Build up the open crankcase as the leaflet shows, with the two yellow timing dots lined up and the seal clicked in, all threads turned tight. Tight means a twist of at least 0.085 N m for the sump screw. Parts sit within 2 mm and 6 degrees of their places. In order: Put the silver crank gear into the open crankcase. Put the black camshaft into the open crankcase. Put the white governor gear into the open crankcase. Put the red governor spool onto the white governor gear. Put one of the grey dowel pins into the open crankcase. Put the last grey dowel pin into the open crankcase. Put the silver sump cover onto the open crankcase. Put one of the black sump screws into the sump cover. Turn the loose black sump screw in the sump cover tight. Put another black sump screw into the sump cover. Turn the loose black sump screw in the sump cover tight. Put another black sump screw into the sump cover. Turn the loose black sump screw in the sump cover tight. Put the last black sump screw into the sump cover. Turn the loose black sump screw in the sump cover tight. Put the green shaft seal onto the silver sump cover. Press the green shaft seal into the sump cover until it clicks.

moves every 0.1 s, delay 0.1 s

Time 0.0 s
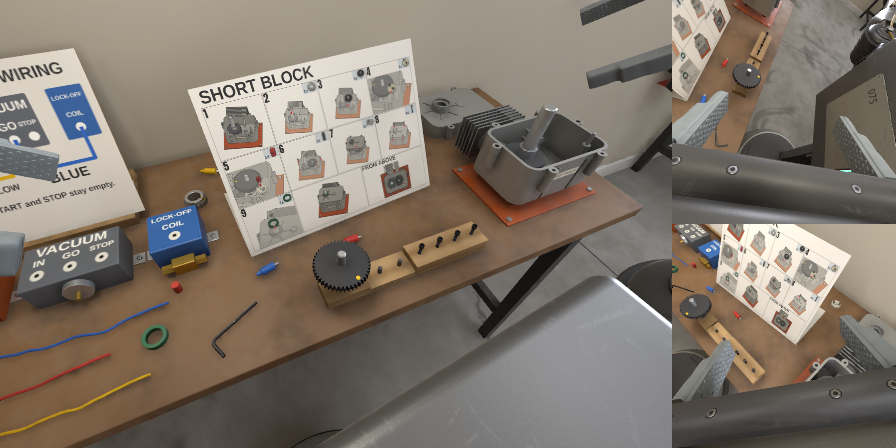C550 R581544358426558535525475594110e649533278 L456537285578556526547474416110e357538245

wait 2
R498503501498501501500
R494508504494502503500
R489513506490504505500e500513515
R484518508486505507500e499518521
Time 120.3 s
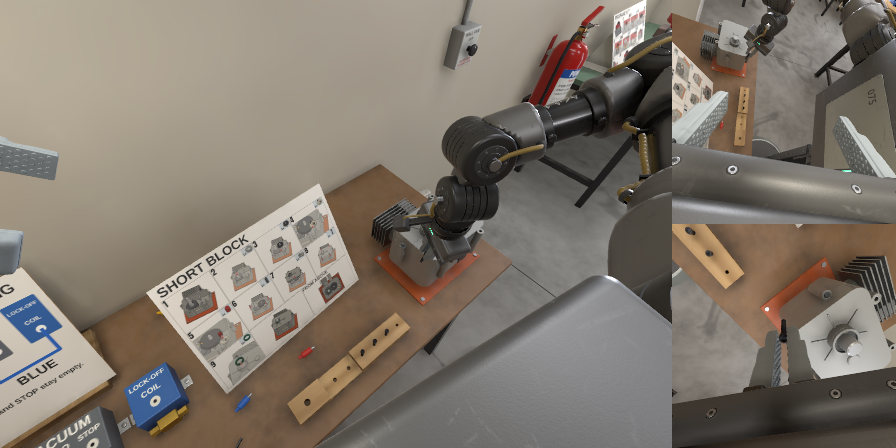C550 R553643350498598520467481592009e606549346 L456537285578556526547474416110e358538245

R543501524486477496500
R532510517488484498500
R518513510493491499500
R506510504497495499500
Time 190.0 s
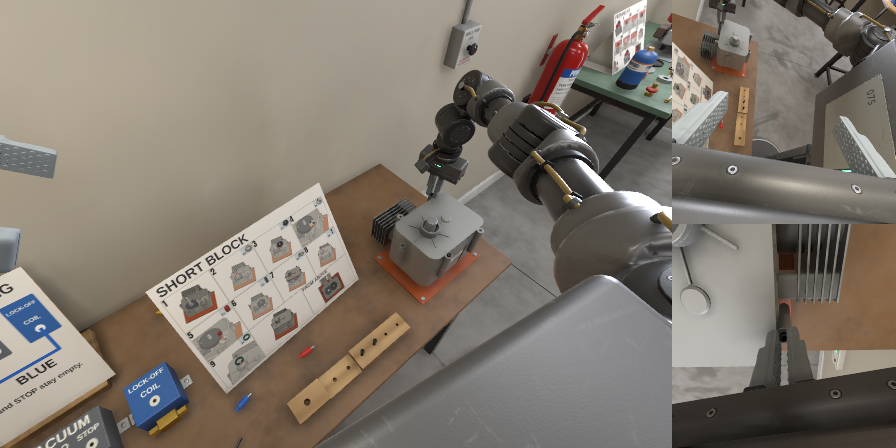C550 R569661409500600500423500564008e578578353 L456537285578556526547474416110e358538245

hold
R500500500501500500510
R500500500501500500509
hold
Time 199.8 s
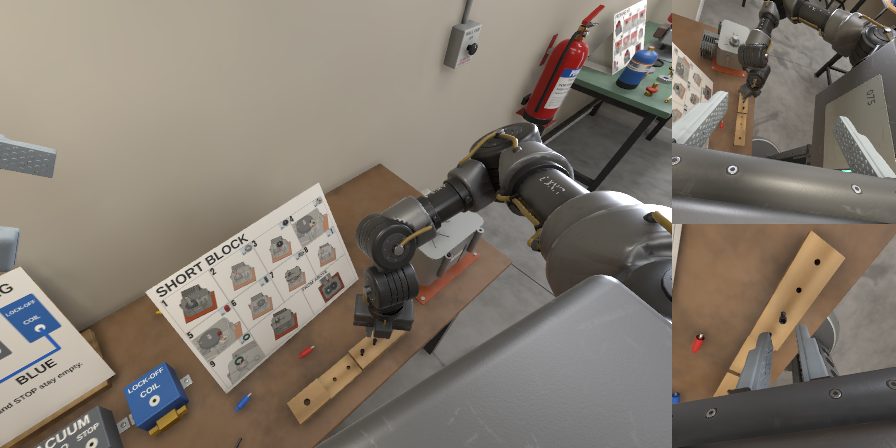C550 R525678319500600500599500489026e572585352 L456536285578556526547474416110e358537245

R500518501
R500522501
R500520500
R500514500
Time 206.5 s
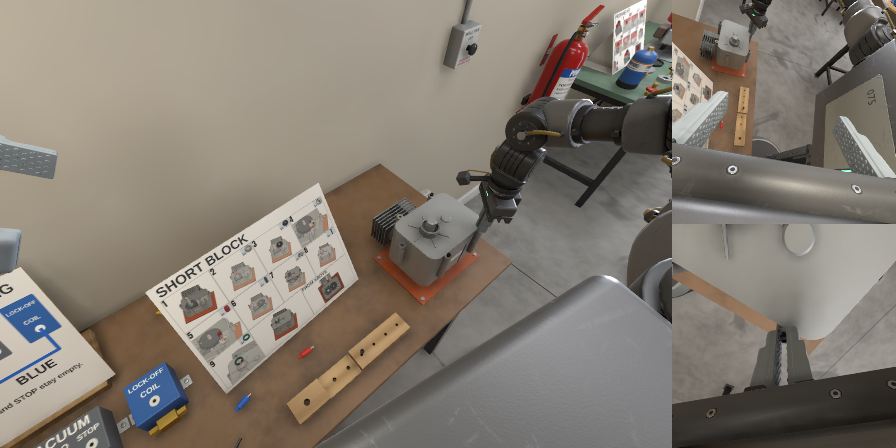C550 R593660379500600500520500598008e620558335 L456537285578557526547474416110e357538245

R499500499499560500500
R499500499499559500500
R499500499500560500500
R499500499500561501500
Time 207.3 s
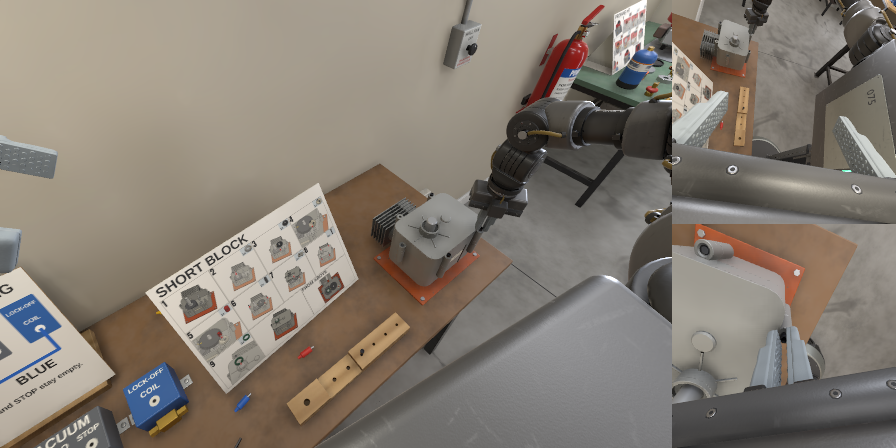C550 R593660379500600501591500459008e621560334 L456537285578557526547474416110e357538245

R499501498499560501500
R499501498499560500500
R498501498499561500500
R498501498499560500500e500501499
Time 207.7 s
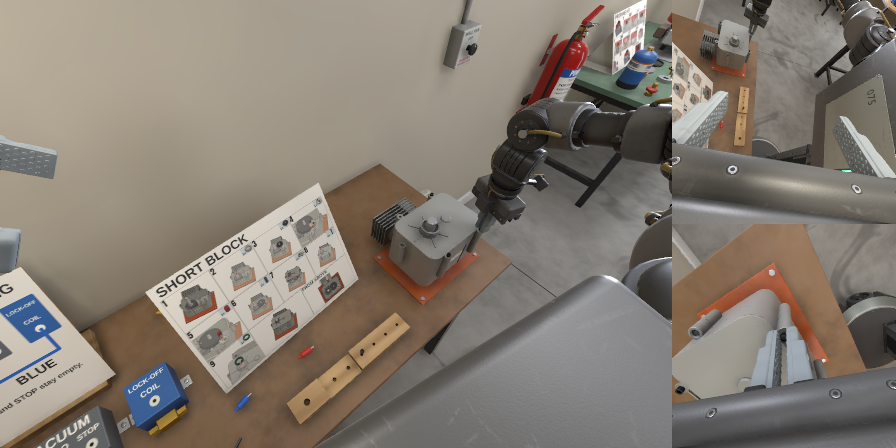C550 R594660379501600500525500403008e621561333 L456537285578557526547474416110e357538245

R498501498499560501500
R498501499499560501500
R498501499499561500500
R498501499500560500500
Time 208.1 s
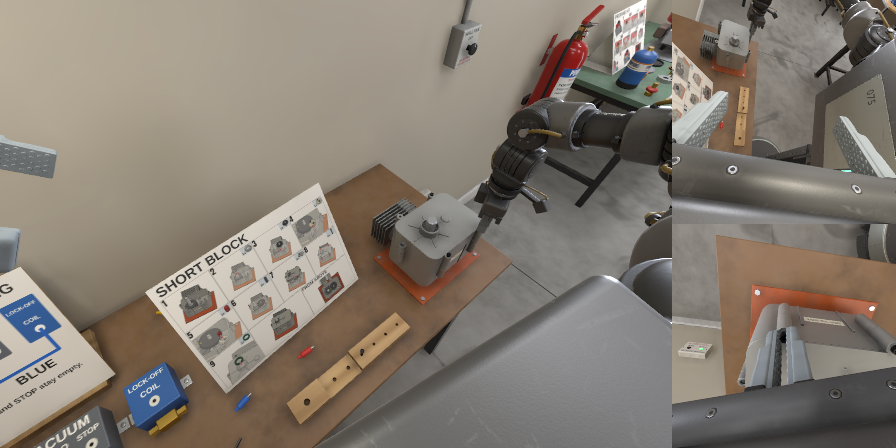C550 R594660378500600500440500420008e621562333 L456537285578557526547474416110e357538245

R498501499500560500500e500501500
R498501499500560501500
R498501500499560501500
R498501500499560501500
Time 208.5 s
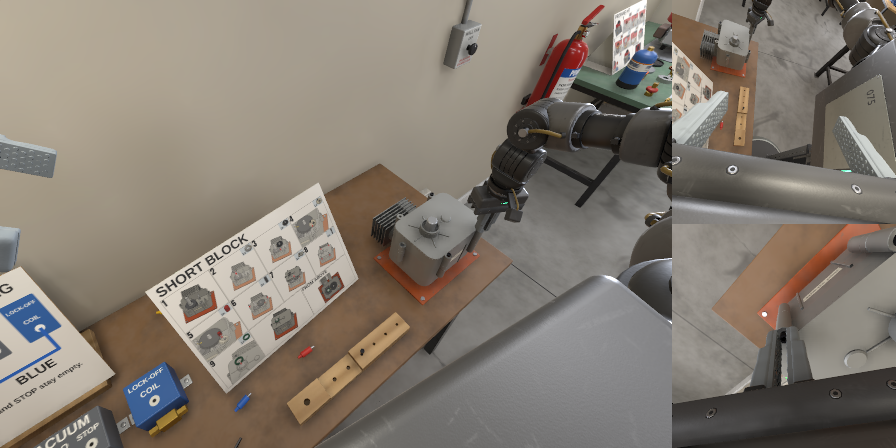C550 R593660378500600500400500497008e622563333 L456536285578557526547474416110e358537245

R498501500500556500510
R499501500500535500500
hold
R499500500500502501500
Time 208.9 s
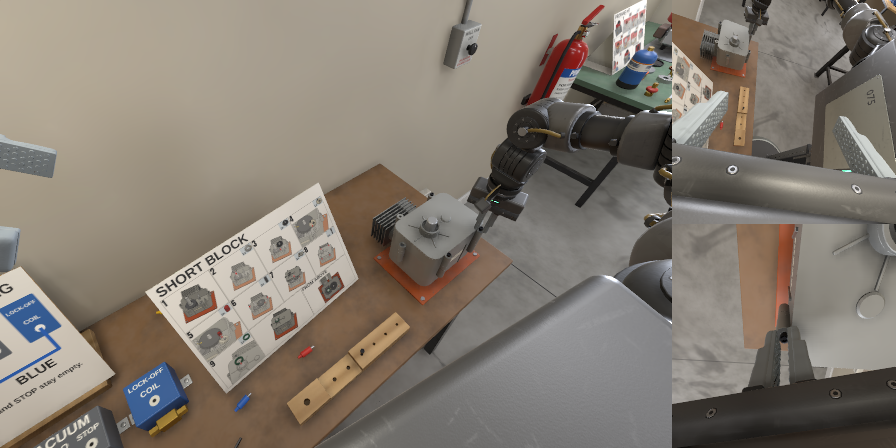C550 R593660378500600499418500557017e622565333 L456536285578557526547474416110e358537245

R499499500500497500500
R500499499500476500500e499496502
R501500500500453500500
R501500500500441500500
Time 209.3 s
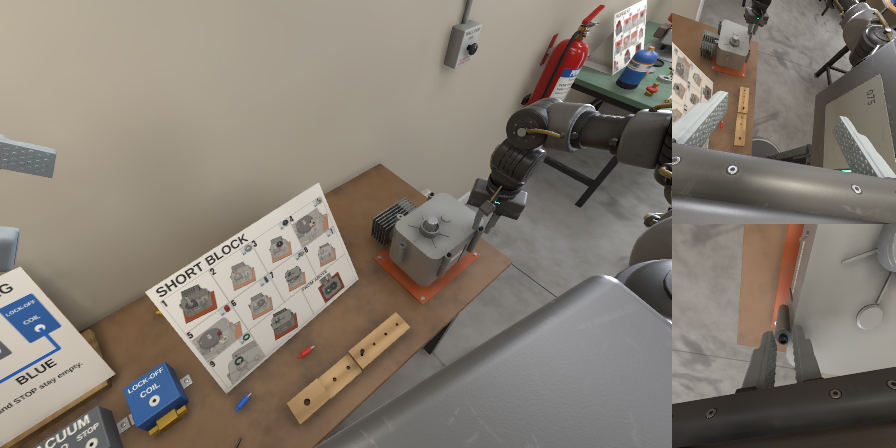C550 R593660378500600499407500536018e621564333 L456536285578557526547474416110e358537245

R500500500500440500500
R499500500501440500500
R500500500501440500500
R500499500500440500500e498494503
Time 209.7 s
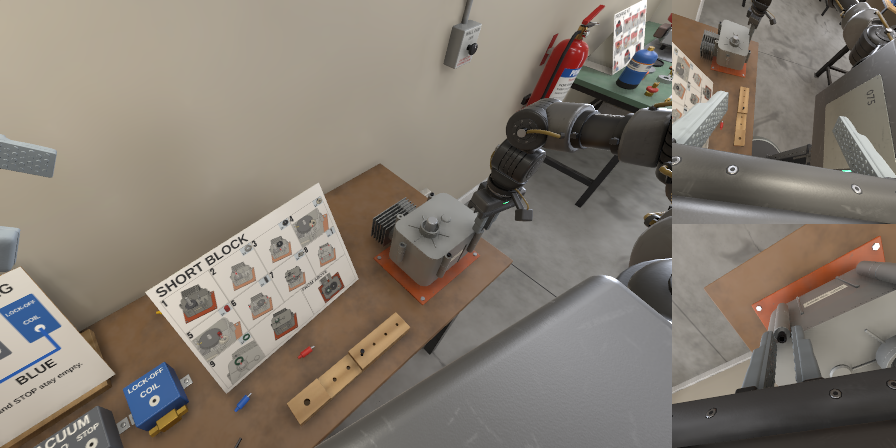C550 R593660378500600500414500450018e621563333 L456536285578557526547474416110e358537245

R500499500500440500500
R500500500500440500500
R500500499500440500500
R500500500500440500500
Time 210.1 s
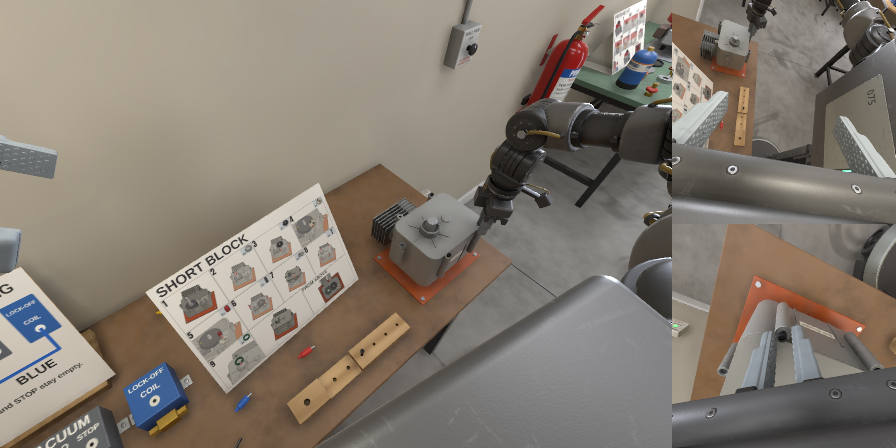C550 R593661378500600500486500401018e621562334 L456537285578556526547474416110e358538245

R500500500501441500500
R500500500501440500500
R500499500500440500500e498495503
R500500500500440500500
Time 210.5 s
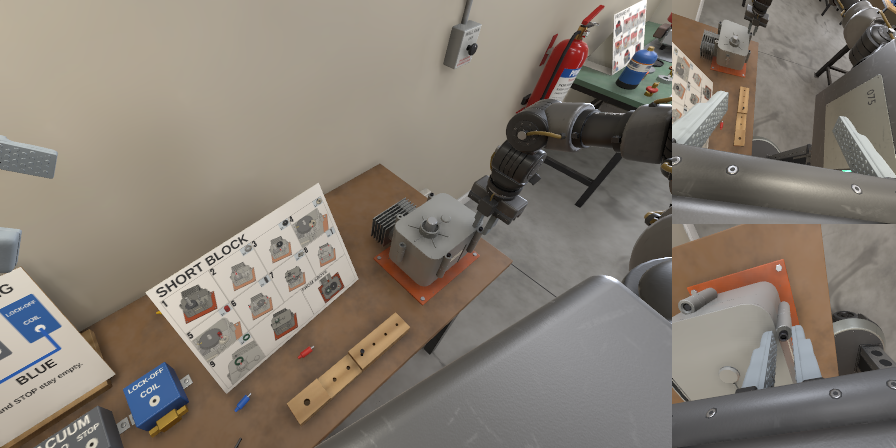C550 R593661378500600500568500427018e621561333 L456537285578557526547474416110e358538245

R499500500501440500500
R500500500501441500500
R500499500500440500500
R501500500500440500500
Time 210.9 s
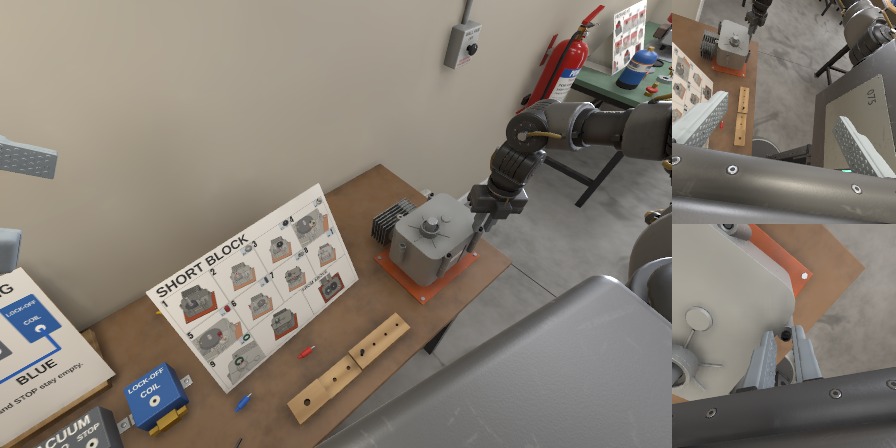C550 R593661378500600500600500508018e621560334 L456537285578556526547474416110e358538245

R500500500500440500500e498494502
R500500500500440500500
R499499500500441500500
R500500499500440500500
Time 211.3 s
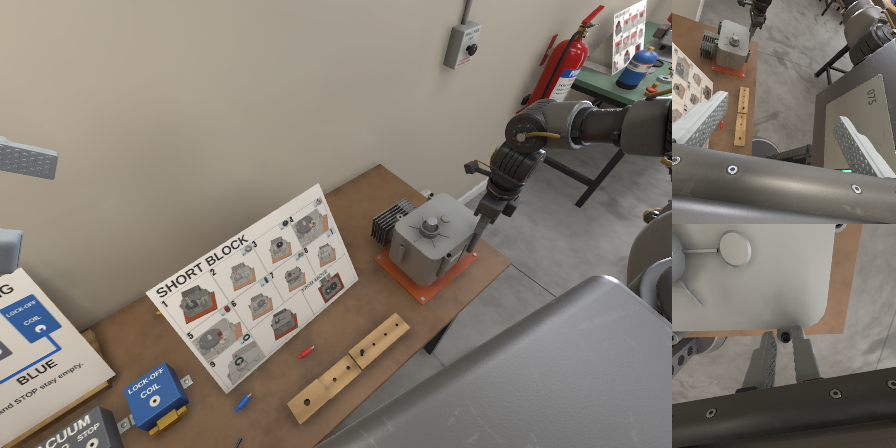C550 R593661378500600500556501583018e620558335 L456537285578557526547474416110e358538245

R500500500500444501482
R500500500500465500500
R500500500500488500500
hold
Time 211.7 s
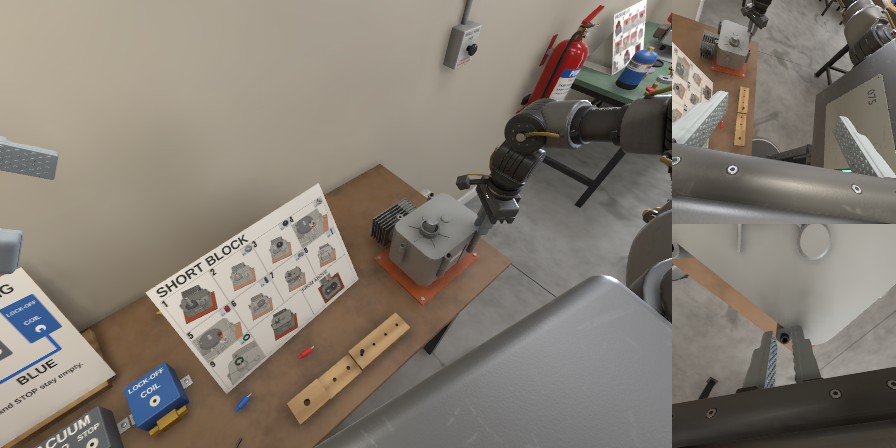C550 R593661379500600499494501600010e620558335 L456537285578557526547474416110e357538245

R501500499
hold
R501500499500504500500
R500500499500525500500
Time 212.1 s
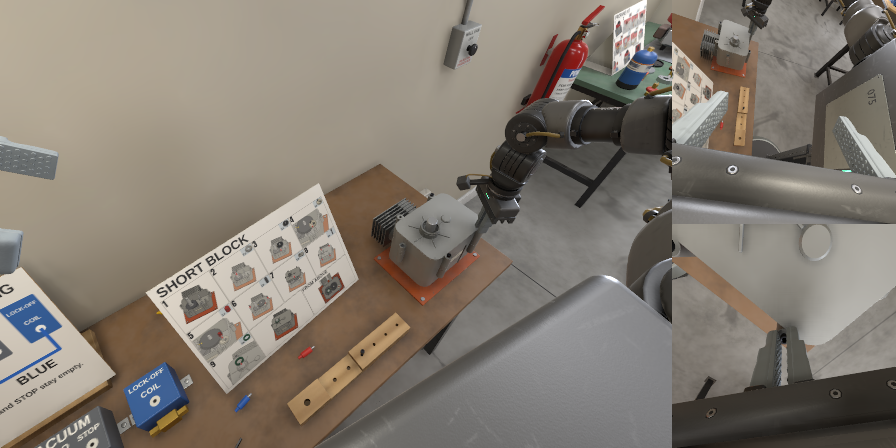C550 R593661378499600499495501600008e620558335 L456537285578556526547474416110e358538245

R500500499500547500500
R500500499500558500500e501502500
R500500499499560500500
R500500498499560500500
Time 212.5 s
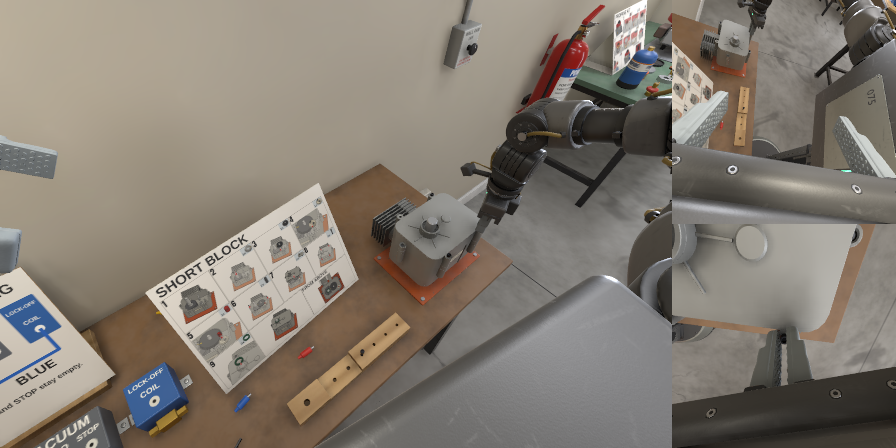C550 R593660379499600500560500580008e620558334 L456537285578557526547474416110e357537245

R500500498499560500500
R500500497499560500500
R499500497499560500500e499501501
R499500497499561500500
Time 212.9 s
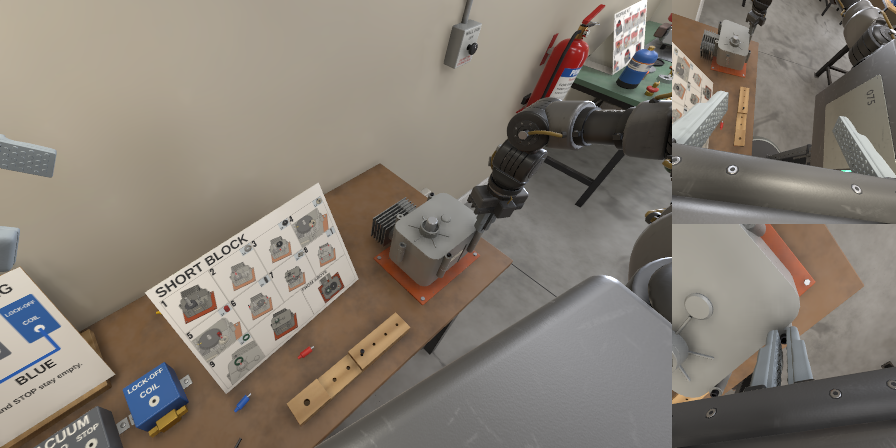C550 R593660379500600501600500504008e621559334 L456536285578557526547474416110e357537245

R498500497499561500500
R498500497499560500500
R498500497499560501500
R497500497499559501500
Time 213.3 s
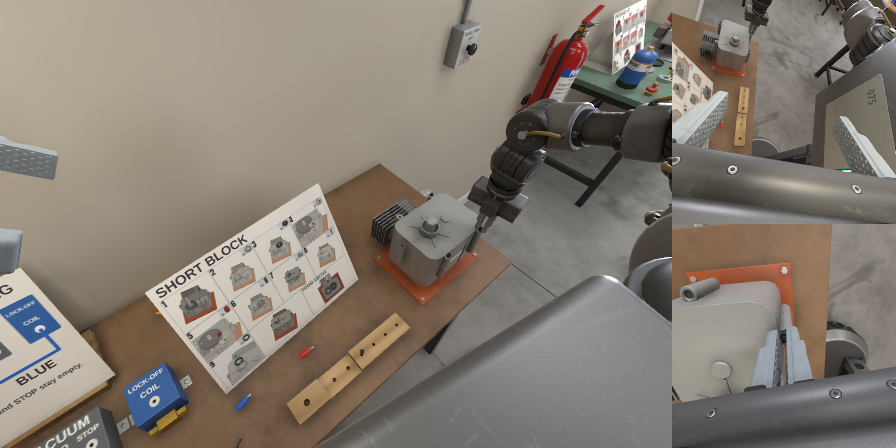C550 R593661379501600501565500424008e621561333 L456537285578557526547474416110e357538245

R497500498499561501500
R497500498499560501500e499501501
R497500498499560501500
R497500499499560500500
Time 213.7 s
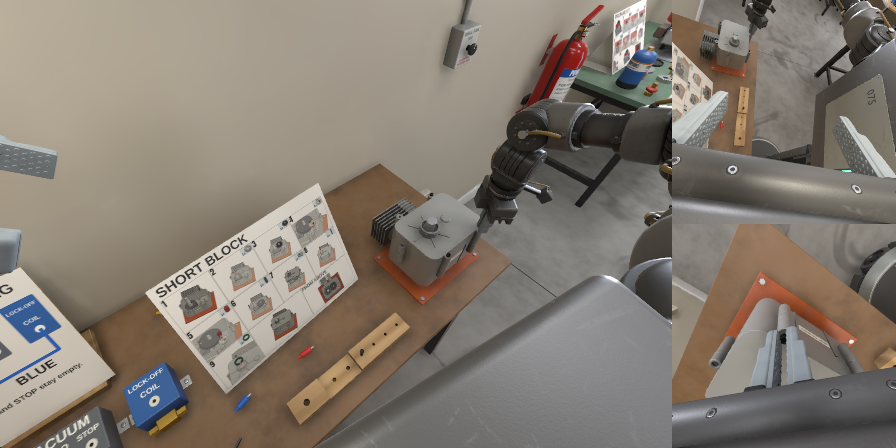C550 R594661379501600500481500402008e621562333 L456537285578557526547474416110e357538245

R497500499500560500500
R497500500500560501500
R497500500500560501500
R497500501500560500500e498501502
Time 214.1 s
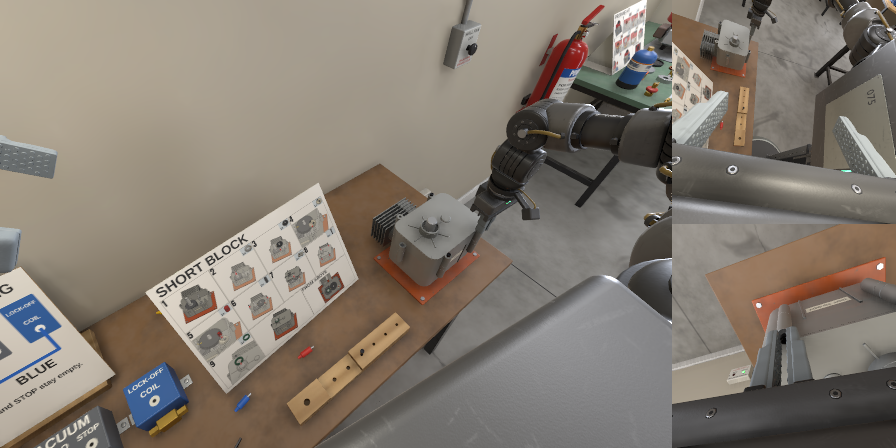C550 R593661378500600499411500454008e621563333 L456537285578557526547474416110e357538245

R498500501500560500500
R498500501500560501500
R499500501500555501510
R499500501500535500500
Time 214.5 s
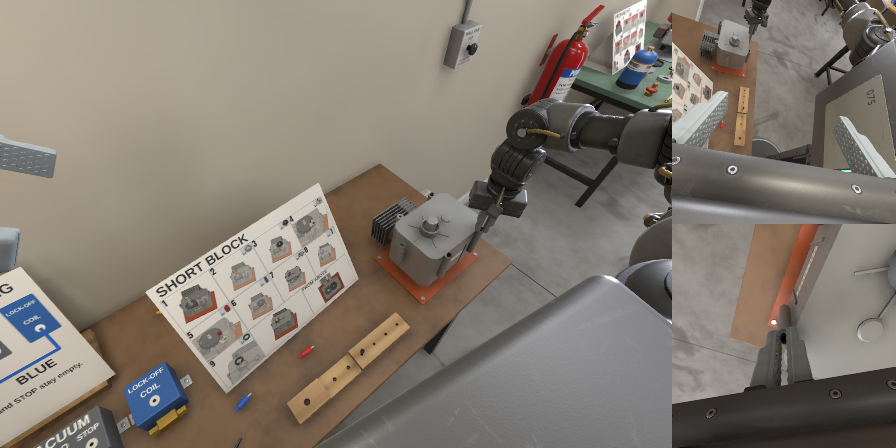C550 R593661378500600499408500540008e621564333 L456537285578557526547474416110e358538245

hold
hold
hold
hold
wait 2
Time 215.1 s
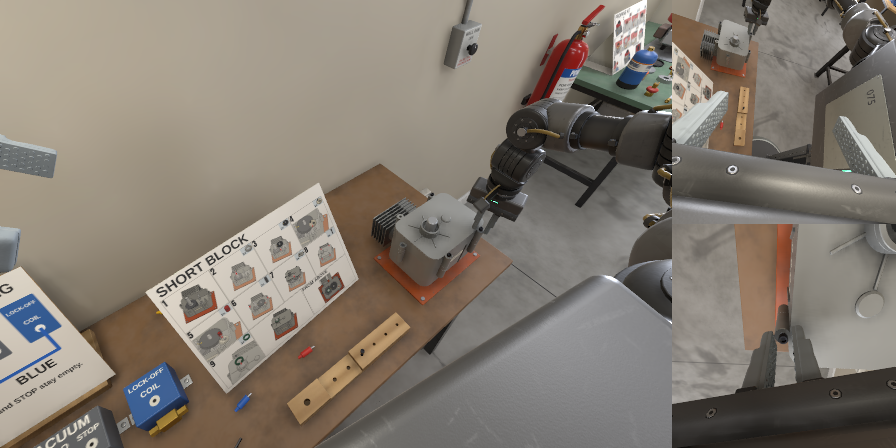C550 R593661378500600499418500558018e621565333 L456537285578557526547474416110e358538245

R501500499
hold
hold
hold
R500500500500476500500
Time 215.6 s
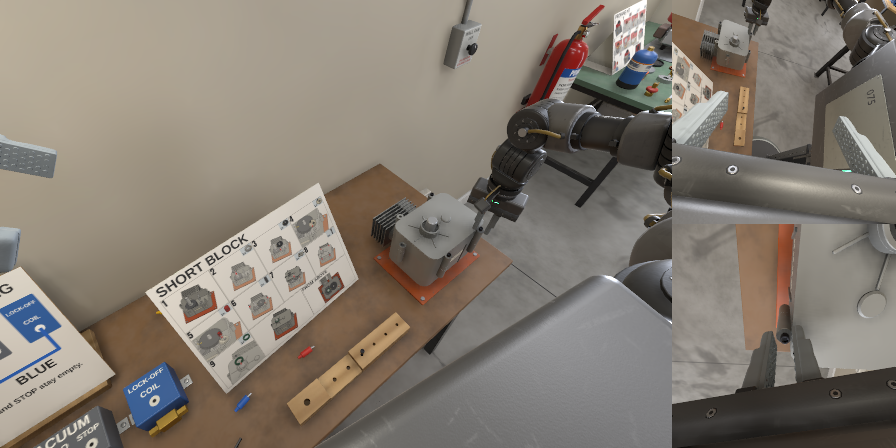C550 R593661378500600499418500558018e622565332 L456537285578557526547474416110e358538245

R500500500501451500500
R499500500501441500500e499496502
R500499500500439500500
R500499500500440500500
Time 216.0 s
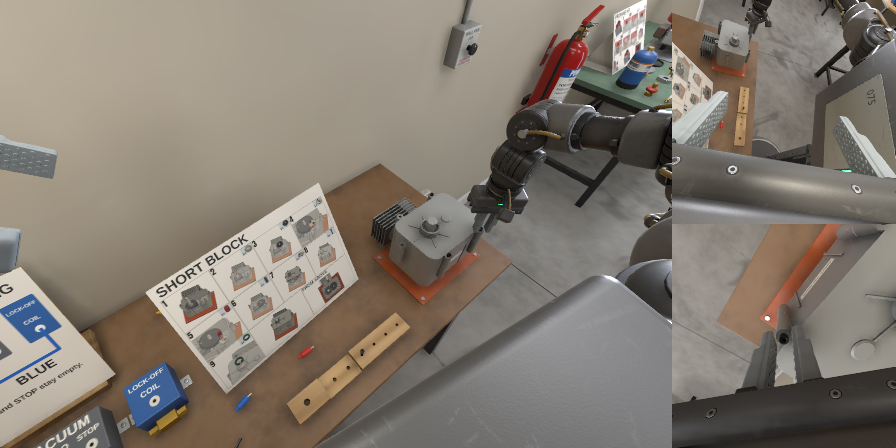C550 R593661378500600500400500492018e621564333 L456537285578557526547474416110e358538245

R500500499500440500500
R500500500500440500500
R500500500500440500500e498495503
R500500500501440500500
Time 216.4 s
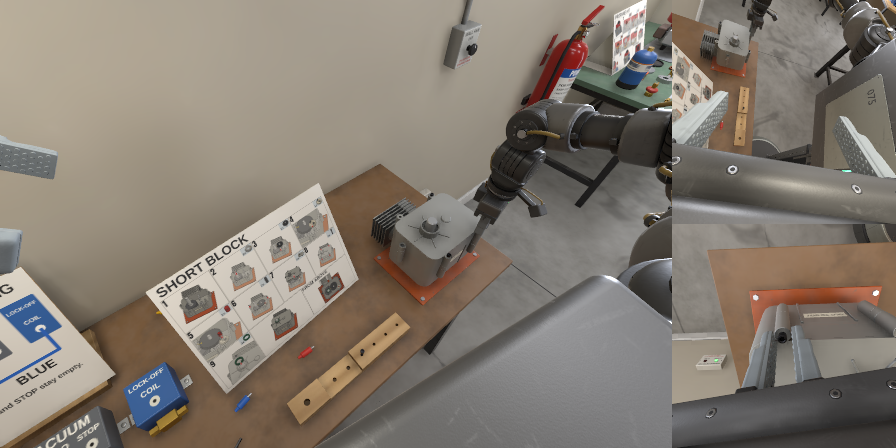C550 R593661378500600499444500417018e621563333 L456537285578557526547474416110e358538245

R500500500501441500500
R500500500500440500500
R500499500500440500500
R500500500500440500500
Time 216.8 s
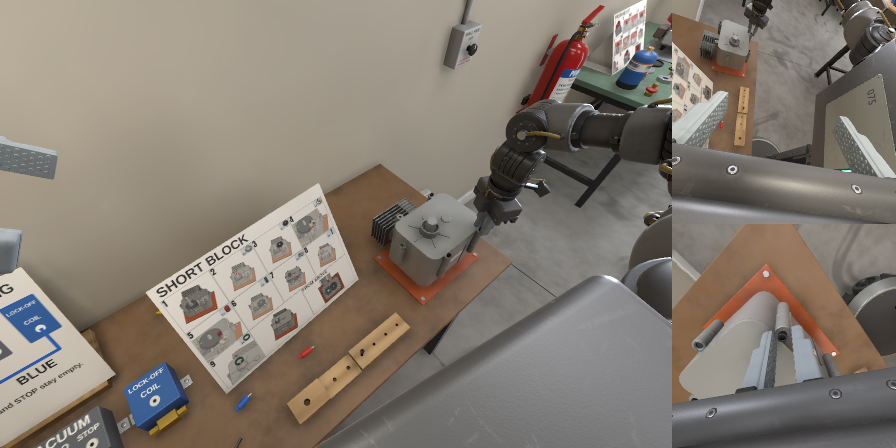C550 R593661378500600500530500405018e621562334 L456537285578556526547474416110e358538245

R500500500501440500500
R499500500501441500500e500495501
R500499499500441500500
R500499500500439500500
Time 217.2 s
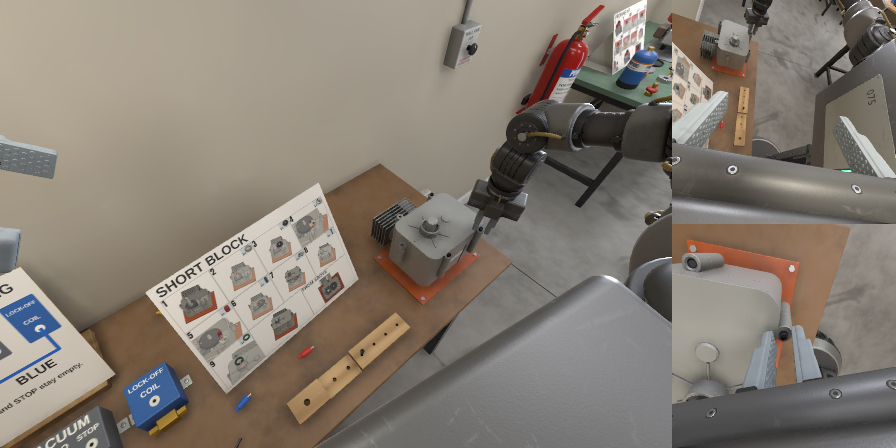C550 R593661378500600500593500464018e621560334 L456537285578557526547474416110e357537245

R500500500500440500500
R500500500500441500500
R500500500500440500500e498495502
R500500500500440501500
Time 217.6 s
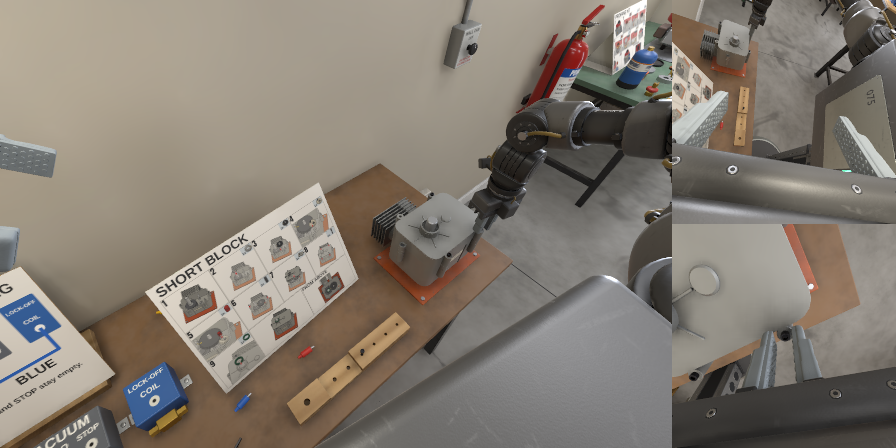C550 R593661378500600500586500551018e621559334 L456536285578557526547474416110e358537245

R500500500500440501500
R500500499501441500500
R500499500501444500482
R500499500500464500500
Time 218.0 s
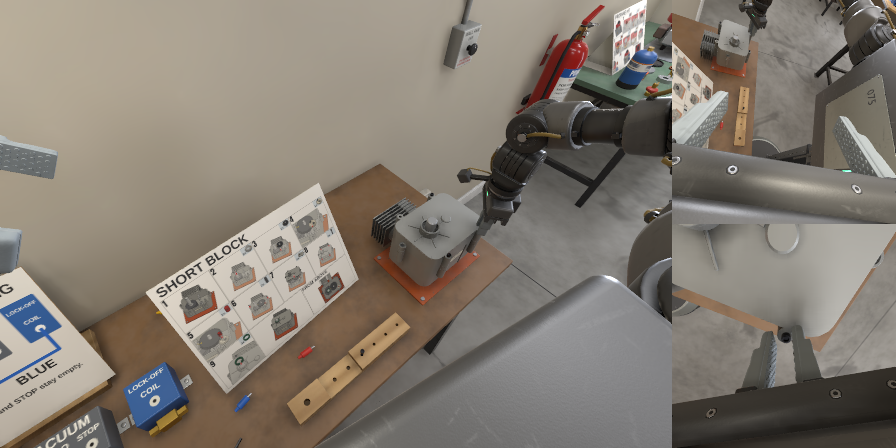C550 R593661378499600500515500599018e620558335 L456537285578556526547474416110e358538245

R500500500
hold
R500500498500505500500
R500500498500525500500e500499501
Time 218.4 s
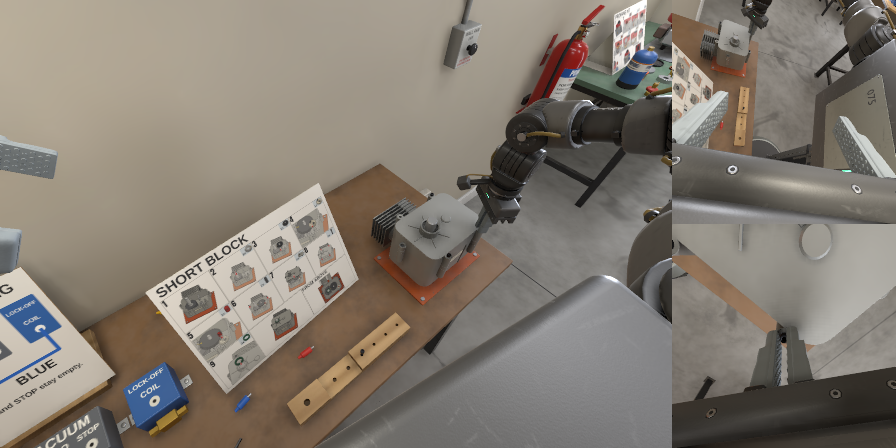C550 R593661378499600500495500600008e620558335 L456537285578557526547474416110e358538245

R500500498499547500500
R500500498499559500500
R500501498499561500500
R500501498499561500500
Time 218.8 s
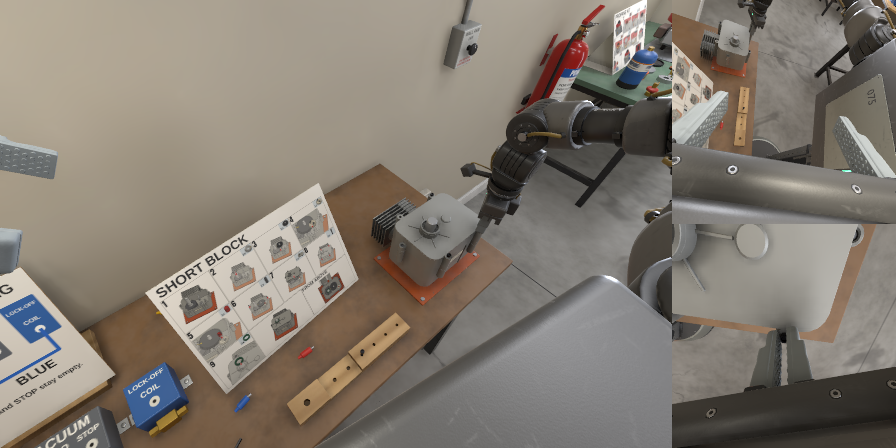C550 R593661378499600500559500581008e620558334 L456537285578557526547474416110e357538245

R500501498499560500500
R500501497499561500500e500501500
R500501497499561500500
R499501497499562500500
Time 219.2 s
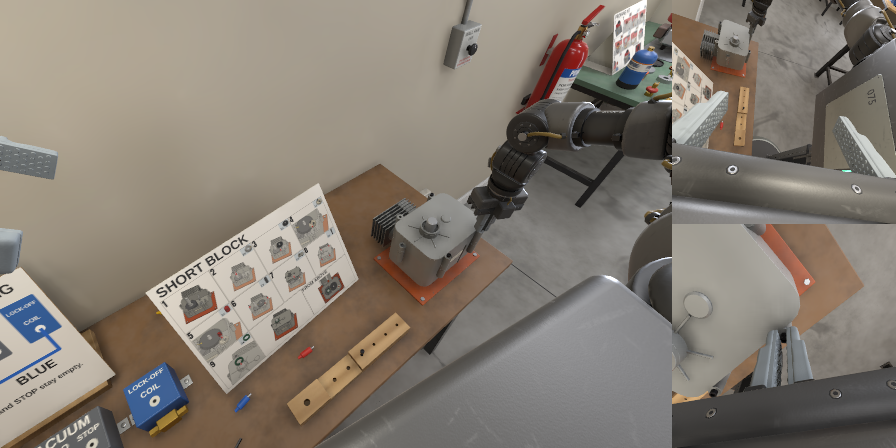C550 R593661379500600501600500504008e621559334 L456537285578557526547474416110e357538245

R499501497499561500500
R499501497499561501500
R499501497499561501500
R499501497499561501500
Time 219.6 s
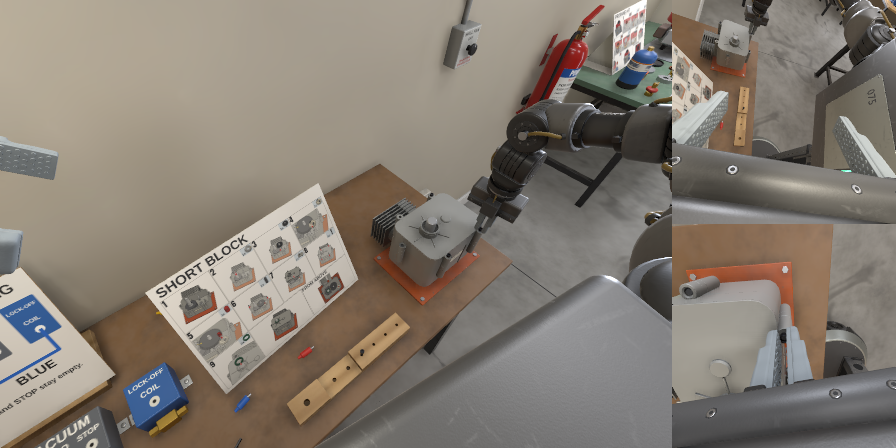C550 R593661379500600501565501424008e621561333 L456537285578557526547474416110e357538245

R498501497499560500500e498501502
R498501498499562500500
R498501498499561501500
R498501498499561501500
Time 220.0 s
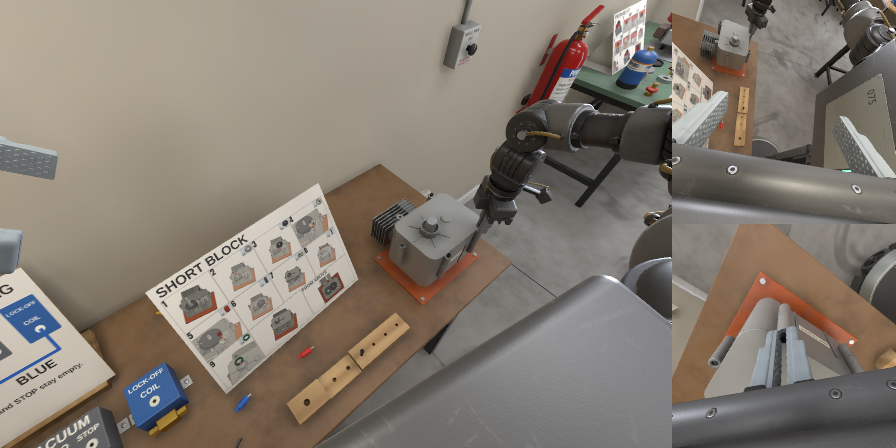C550 R593661378501600500482501402008e621562333 L456537285578557526547474416110e357538245

R498501498499561501500
R498501499499560501500
R498501499499560501500
R499501499500561500500e500501500
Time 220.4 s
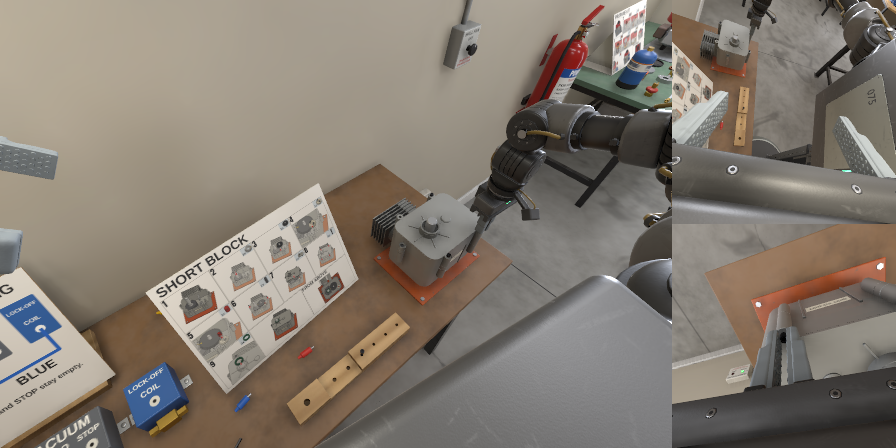C550 R593661378500600500412500453008e621564333 L456537285578557526547474416110e357538245

R499501499500561500500
R499501499499561500500
R499501499499556501510
R499501499500536501500
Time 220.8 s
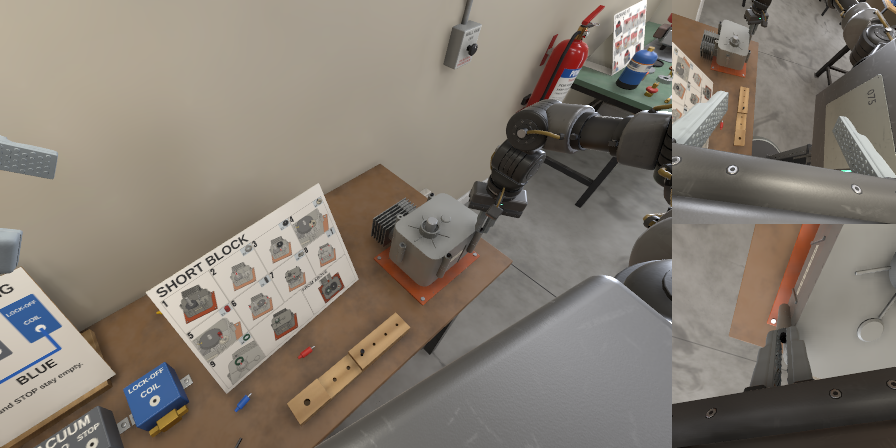C550 R593661378500600499408501539008e621564333 L456537285578557526547474416110e358538245

R500501499500513500500
hold
R500500500500496500500
R499499500500475500500
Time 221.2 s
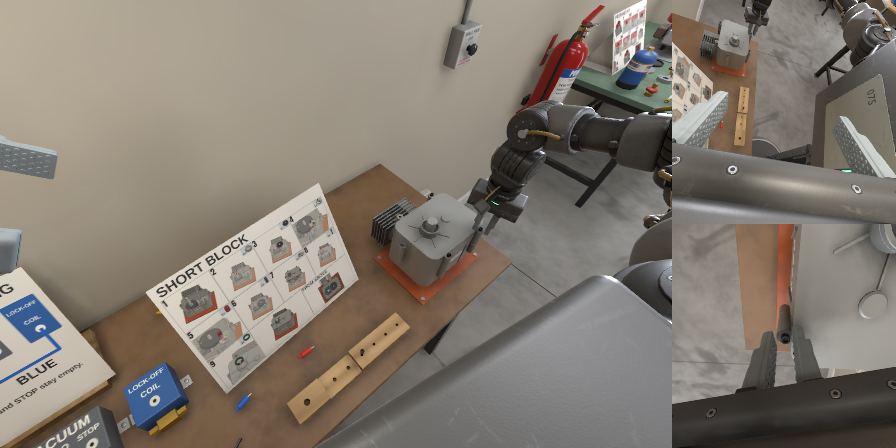C550 R593661378500600499418500557018e622565332 L456537285578557526547474416110e358538245

R500499500500453500500
R500500500500442500500e498495503
R500500500500440500500
R499499500500440500500
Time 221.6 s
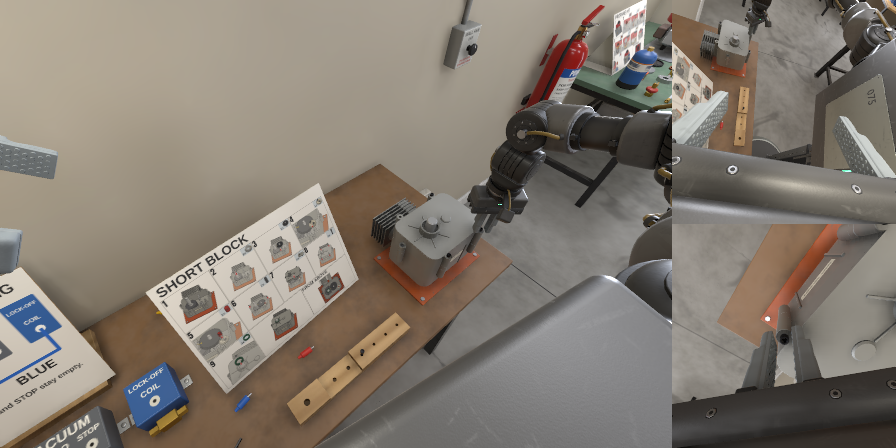C550 R593661378500600499400500492018e621564333 L456537285578557526547474416110e357538245

R500500500500440500500
R500500500501440500500
R500500500501440500500
R500500500500440500500e499495502
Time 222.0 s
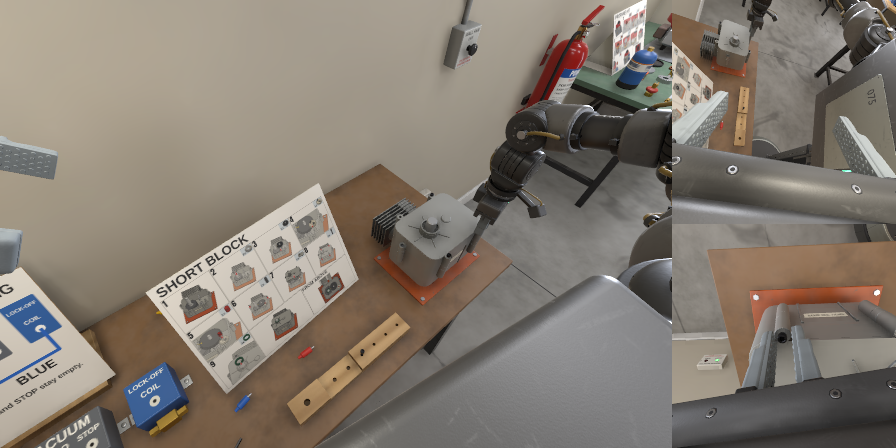C550 R593661378500600500444500417018e621563333 L456537285578557526547474416110e358538245

R500500500500440500500
R500499500500439500500
R500500500500440500500
R500500500500440500500
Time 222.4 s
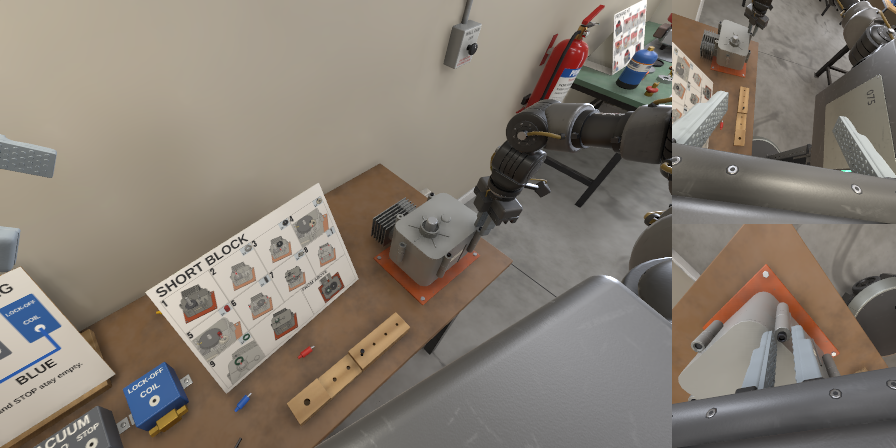C550 R593661378500600500530500405018e621561333 L456536285578557526547474416110e358537245

R500500500500440500500
R500500500501440500500e500496501
R500500500501440500500
R500499499500439500500
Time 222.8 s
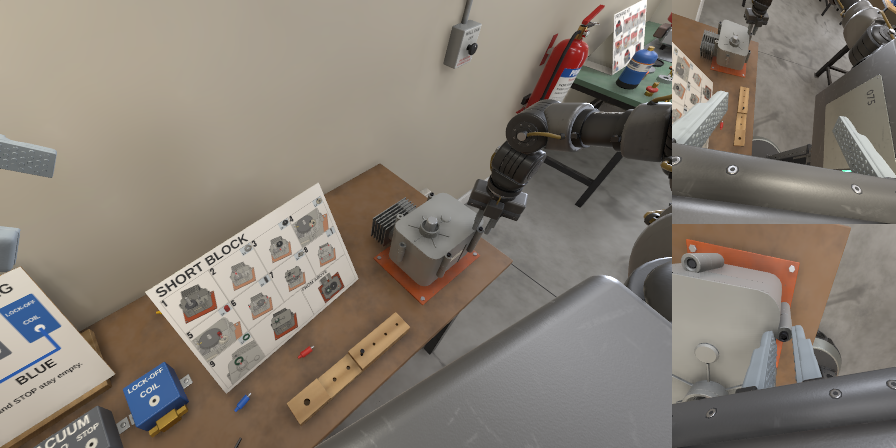C550 R593661378500600500593500464018e621560334 L456536285578557526547474416110e358537245

R500499499500440500500
R500500500500441500500e498494502
R500500500500440501500
R499500500500440501500
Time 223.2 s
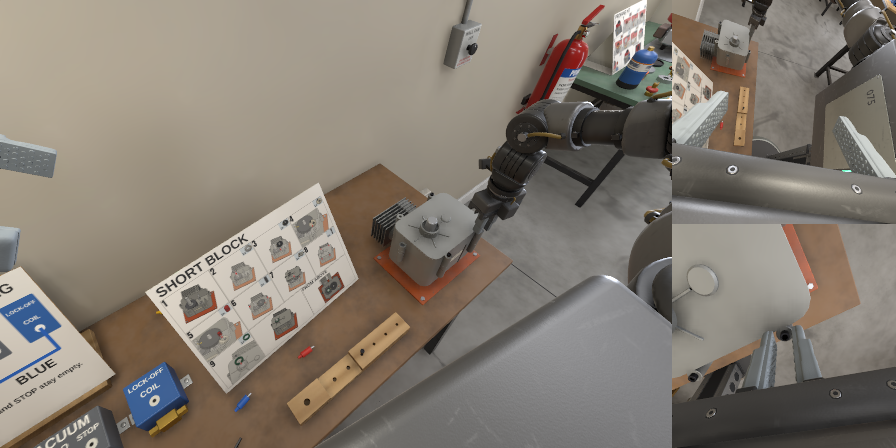C550 R593661378500600500586500550018e620559334 L456537285578557526547474416110e358538245

R500500500501440500500
R500499500501440500500
R501500499500444500482
R500500500500465500500
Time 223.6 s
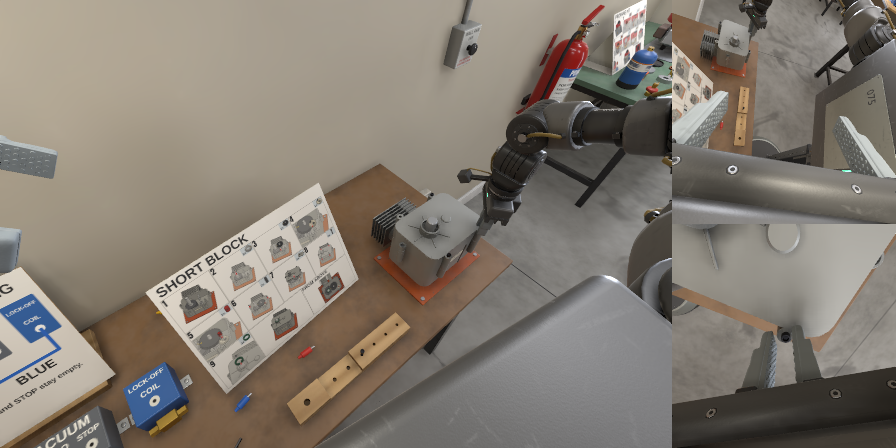C550 R593661378499600500515500599018e620558335 L456537285578557526547474416110e358538245

hold
hold
hold
hold
R499500498499525500500
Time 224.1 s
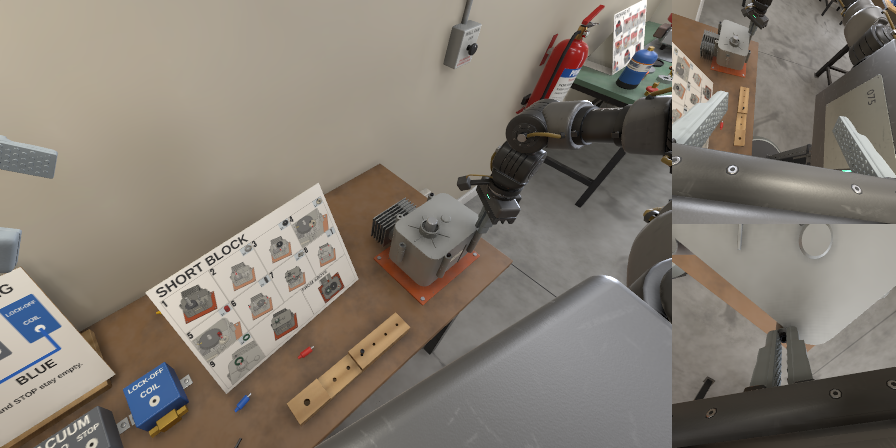C550 R593661378499600500494500600008e620558335 L456537285578557526547474416110e358538245

R499500498499550500500e500500500
R500500498500560500500
R500500498500561500500
R499500498499562500500
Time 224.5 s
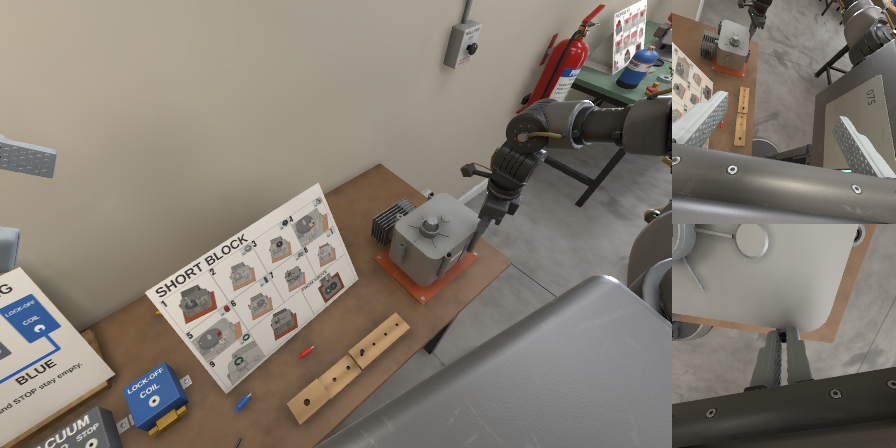C550 R593661378500600500558500581008e620558334 L456537285578557526547474416110e358537245

R499500498499562500500
R499500498499561501500
R499500498499561501500
R499500498499560500500e499501501
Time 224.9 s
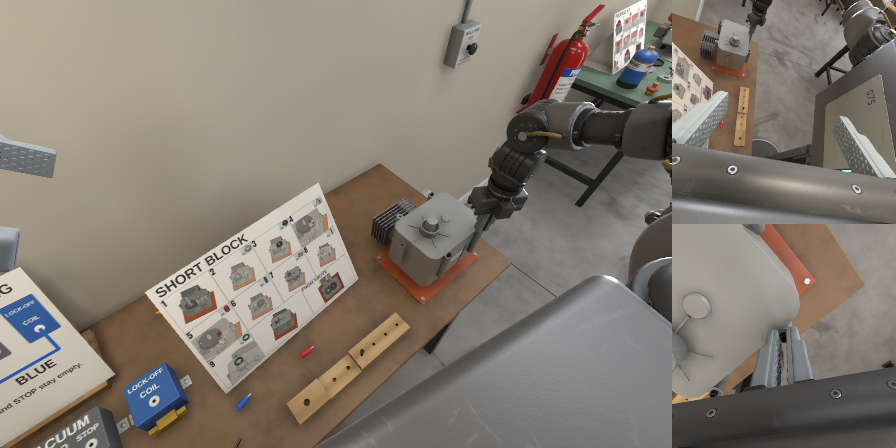C550 R593661378499600500600501505008e621560334 L456536285578557526547474416110e357537245

R499500498499562500500
R499500498499561500500
R499501498499561500500
R499501498499561500500
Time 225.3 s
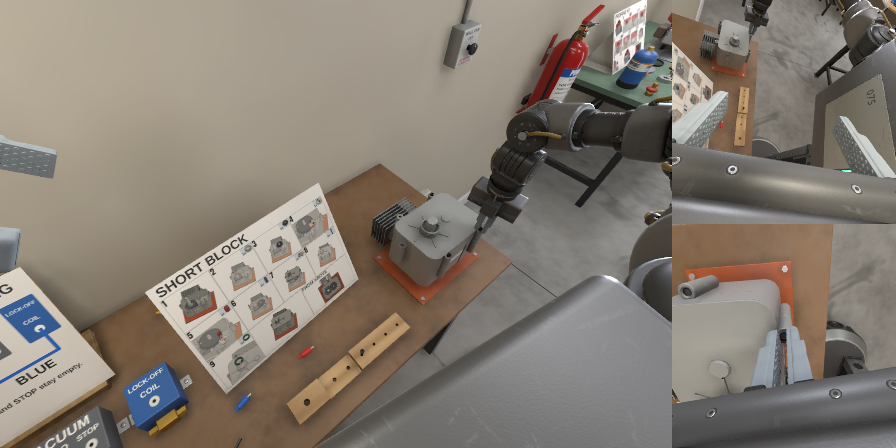C550 R593661378500600501566500425008e621561333 L456537285578557526547474416110e357538245

R499501498499562500500
R499501498499562500500e500501499
R499501498499560501500
R499501498499561501500
